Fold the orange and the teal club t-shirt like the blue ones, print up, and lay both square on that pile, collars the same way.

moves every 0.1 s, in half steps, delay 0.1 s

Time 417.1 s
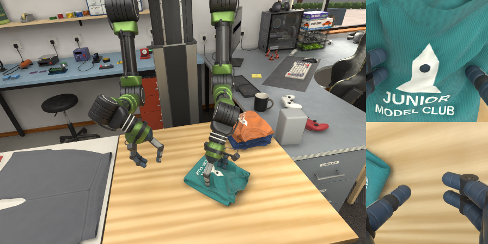C533 R463626386521598492402521501036t500473646i512525647m488526647e435604472 L520650389500600500440500420087t500553645i512448647m488448647e541604489

hold
L501500504500502500500m500499500
L499500506500506500500
L498500509500510500500
L496500509500512500500
L494500512500516500500i500499500
L494500512500518500500
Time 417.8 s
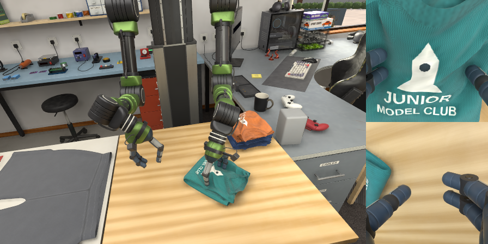C533 R463626386521598492402521501036t500473646i512525647m488526647e435604472 L520650390500600500437500422088t500553645i512448647m488448647e541604489

L493500514500518502500t500501500
L495500513500518502500
L495500513500518502500
L496500511500516500500
L496500511500514500500
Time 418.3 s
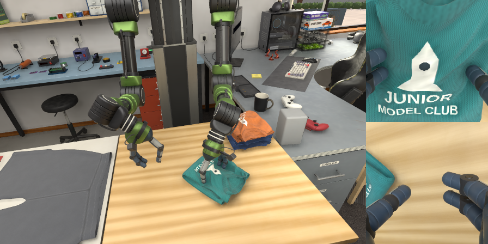C533 R463626386521598492402521501036t500473646i512525647m488526647e435604472 L519650392500600500428500431088t500554645i512448647m488448647e541604490

L496502509500510500500
L497502507500508500500
L499500504
hold
Lt500499500m500498500
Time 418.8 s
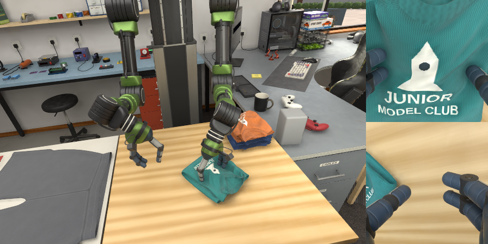C533 R463626386521598492402521501036t500473646i512525647m488526647e435604472 L518650393500600500423500437089t500554645i512448646m488448647e541604490

L500500502
hold
Li500501501
L499500504500504500500
L497500507500506500500i500501500
L496500509500510500500
L496500511500514500500
L494500512500516500500m500499500
